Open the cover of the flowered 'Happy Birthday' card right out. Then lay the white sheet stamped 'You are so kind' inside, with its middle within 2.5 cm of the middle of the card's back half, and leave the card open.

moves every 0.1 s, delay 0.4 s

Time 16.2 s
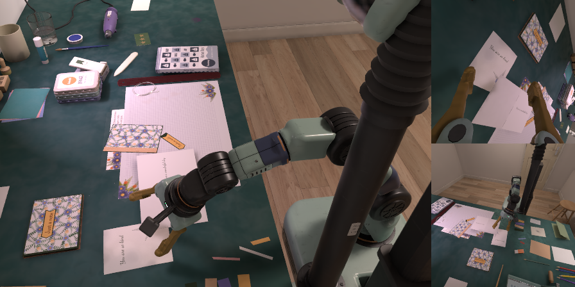C543 R464656358442581513455455577100e547602363

R490513500484507503500
R492513502486506502500
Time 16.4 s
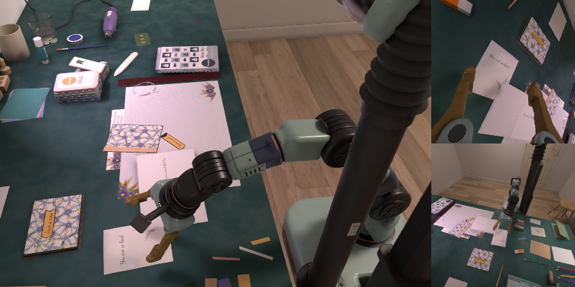C543 R461657356441581507461464584100e545603364

R494512504488506502500
R496510504490505501500
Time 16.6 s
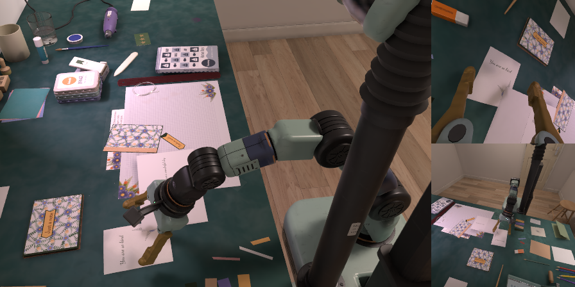C543 R459659355441581501466474590100e543605365

R498507503493503501500
R499504502
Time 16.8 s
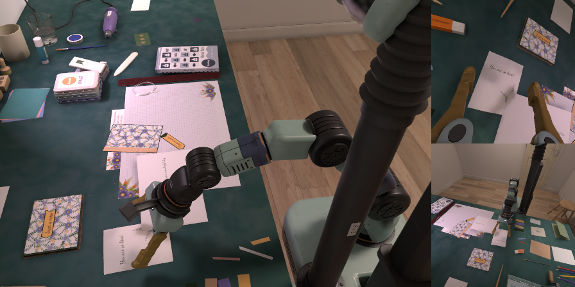C543 R456662355439579494471485595100e542606366

hold
R501500500500500500500
